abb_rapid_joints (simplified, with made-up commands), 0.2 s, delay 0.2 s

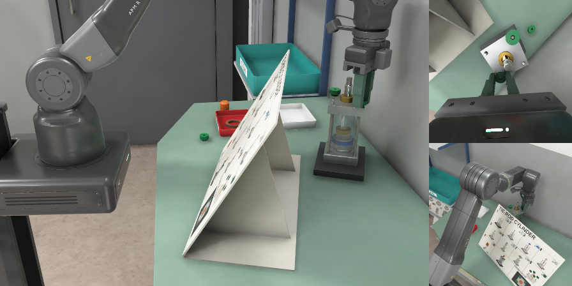R joints -3 51 54 0 75 47, 702 -29 176, 0 0 -100, 69 72 0, 23. Torso joints 502. Base. Camera 373 -956 531, 1 90 -44, 100 -2 -2
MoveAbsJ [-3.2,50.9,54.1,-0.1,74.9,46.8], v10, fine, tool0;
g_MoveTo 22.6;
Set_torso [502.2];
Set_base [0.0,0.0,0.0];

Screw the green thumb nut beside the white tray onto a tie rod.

MoveAbsJ [-3.2,51.1,54.0,0.0,75.0,102.1], v10, fine, tool0;
g_MoveTo 0.2;
Set_base [0.1,0.1,0.0];
